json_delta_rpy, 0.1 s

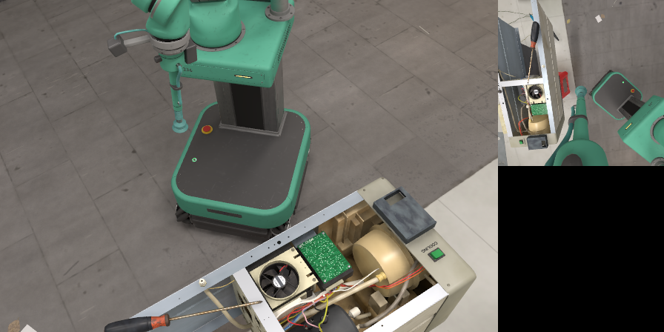R 550 100 1047, 7 -10 -99, -65 -76 3, 40. Camera 1120 465 1766, -56 -22 -80, -26 96 -8

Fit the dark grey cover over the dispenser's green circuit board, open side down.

{"arm": {"position": {"x": 0.4, "y": 0.3, "z": 0.1}}}
